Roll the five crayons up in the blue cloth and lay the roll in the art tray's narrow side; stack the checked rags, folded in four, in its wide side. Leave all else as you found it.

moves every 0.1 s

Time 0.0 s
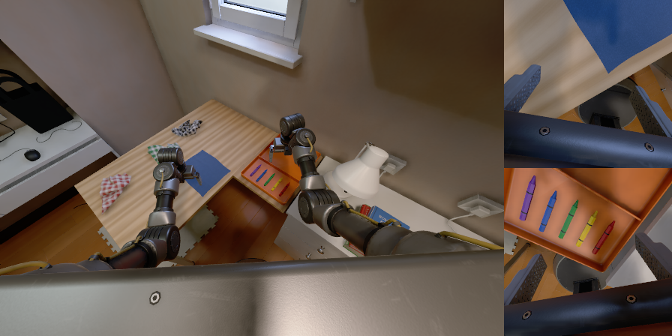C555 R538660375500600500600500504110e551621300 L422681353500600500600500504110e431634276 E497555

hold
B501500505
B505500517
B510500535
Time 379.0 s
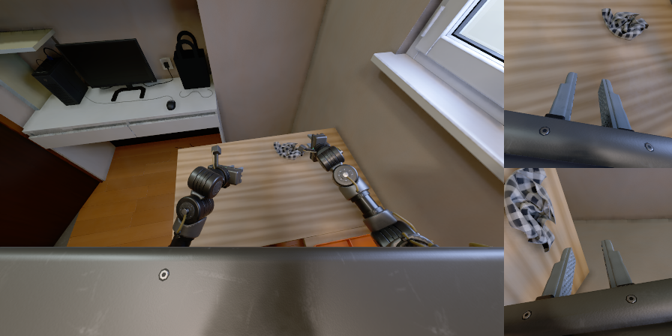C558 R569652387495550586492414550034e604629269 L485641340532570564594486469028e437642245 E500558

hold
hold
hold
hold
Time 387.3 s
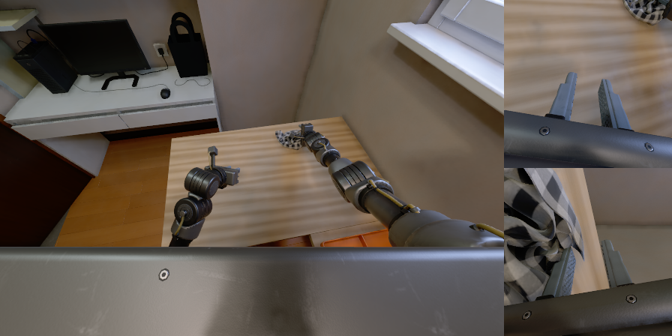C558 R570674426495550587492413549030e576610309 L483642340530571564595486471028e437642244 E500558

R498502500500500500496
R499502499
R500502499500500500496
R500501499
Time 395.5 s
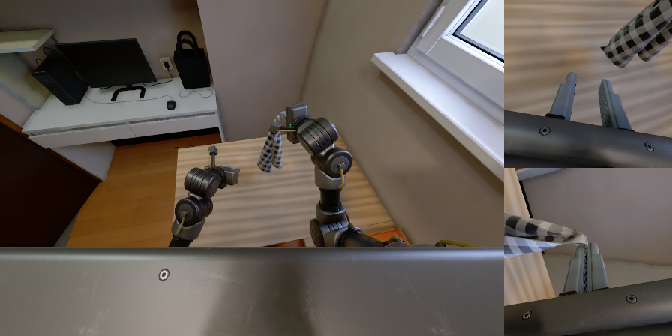C558 R528601371476543587484410540002e561634277 L483642340530571564595486471028e437642244 E500558

hold
hold
hold
hold
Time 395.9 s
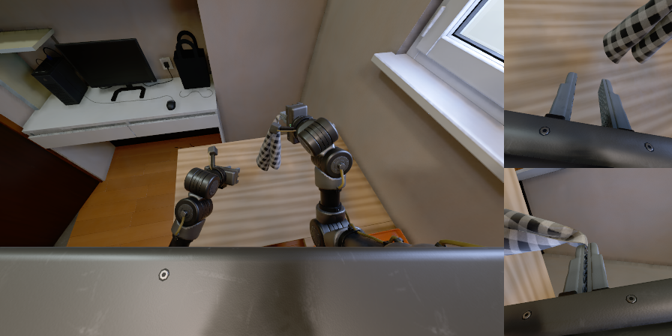C558 R528601371476543587483410540002e561634277 L483642340530571564595486471028e437642244 E500558

hold
hold
hold
hold
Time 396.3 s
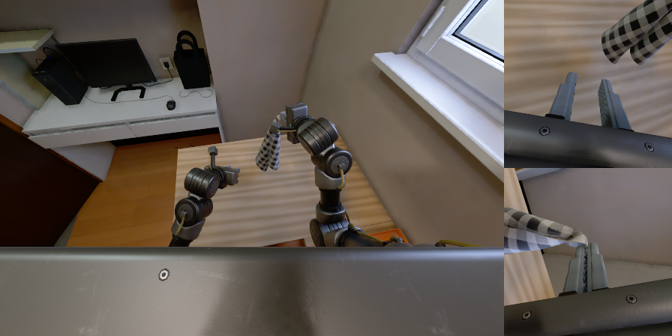C558 R528601371476543587483410540002e561634277 L483642340530571564595486471028e437642244 E500558

hold
hold
hold
hold
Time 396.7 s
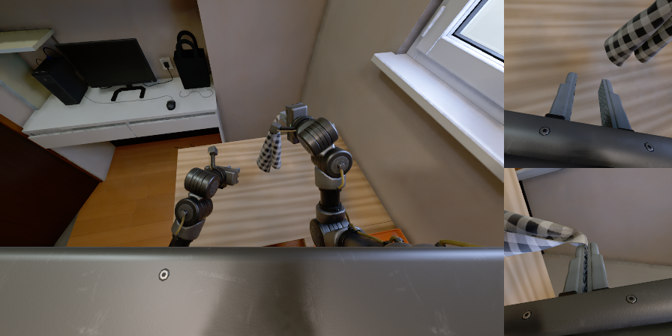C558 R528601371476543587484410540002e561634277 L483642340530571564595486471028e437642244 E500558

hold
hold
hold
hold
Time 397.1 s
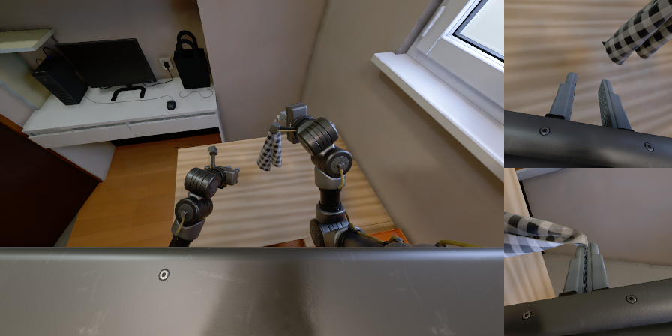C558 R528601371476543587483410540002e561634277 L483642340530571564595486471028e437642244 E500558

hold
hold
hold
hold
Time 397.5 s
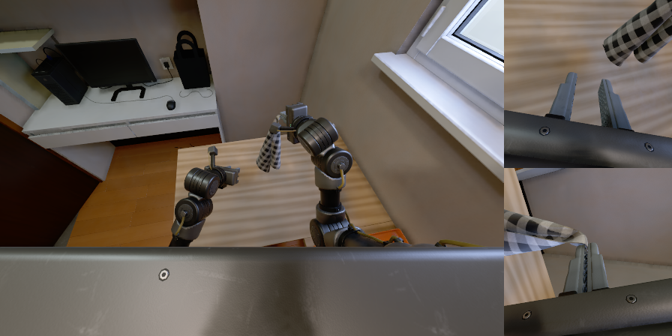C558 R528601371476543587484410540002e561634277 L483642340530571564595486471028e437642244 E500558

hold
hold
hold
hold
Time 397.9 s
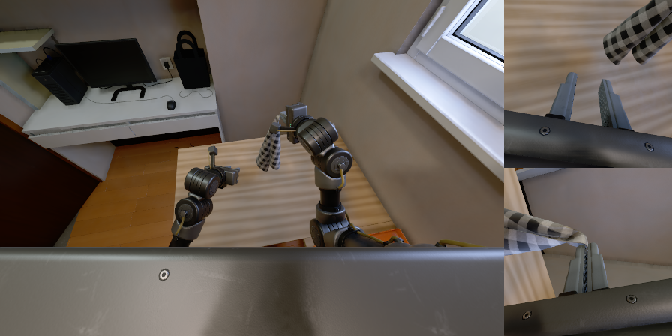C558 R528601371476543587484410540002e561634277 L483642340530571564595486471028e437642244 E500558

hold
hold
hold
hold
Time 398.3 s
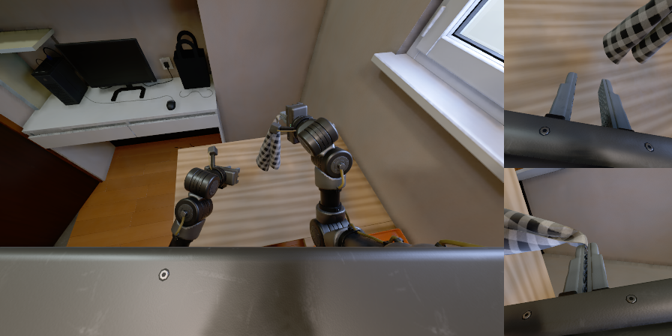C558 R528601371476543587484410540002e561634277 L483642340530571564595486471028e437642244 E500558

hold
hold
hold
hold
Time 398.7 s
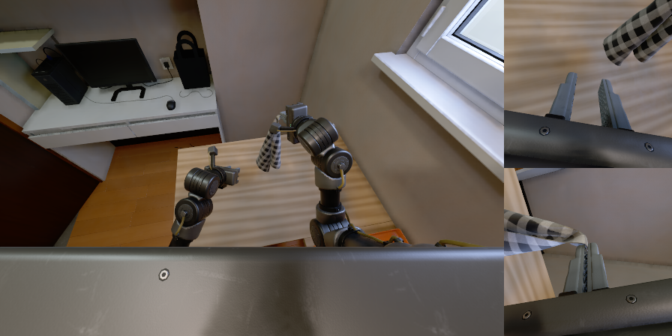C558 R528601371476543587484410540002e561634277 L483642340530571564595486471028e437642244 E500558

hold
hold
hold
hold
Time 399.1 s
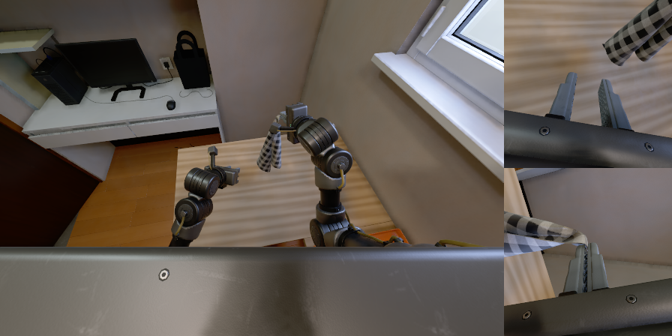C558 R528601371476543587483410540002e561634277 L483642340530571564595486471028e437642244 E500558

hold
hold
hold
hold
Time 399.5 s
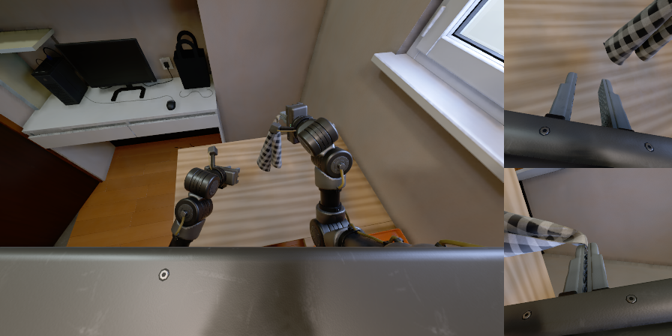C558 R528601371476543587483410540002e561634277 L483642340530571564595486471028e437642244 E500558

hold
hold
hold
hold
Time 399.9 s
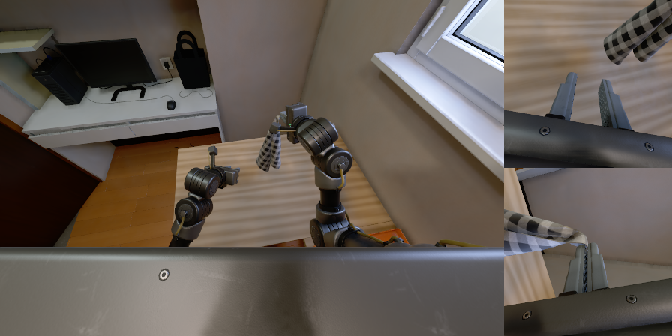C558 R528601371476543587483410540002e561634277 L483642340530571564595486471028e437642244 E500558

hold
hold
hold
hold
